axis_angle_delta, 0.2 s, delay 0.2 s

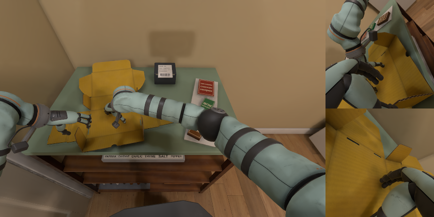R 535 144 18, 13 -7 -99, 58 81 2, 80, tips 16 -6 103, 18 89 104, 6 84 106. L 427 244 107, 17 6 -98, -38 92 -1, 51, tips 13 -6 104, 18 -70 105, 4 -71 105. Base. Camera 125 -8 536, 64 -9 -76, -12 -99 1

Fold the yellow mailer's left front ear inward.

right position: -1.2 0.9 -1.3; rotation: -0.29 0.47 0.83 0.4; gripper: 8.1; thumb: -0.3 -0.4 0.1; index: 0.0 0.0 0.0; middle: -0.2 0.5 -0.1
left position: 0.3 1.3 -0.3; rotation: 0.21 -0.40 -0.89 10.1; gripper: 2.3; thumb: 0.0 -1.6 0.0; index: 0.0 1.3 0.0; middle: 0.0 1.2 0.0
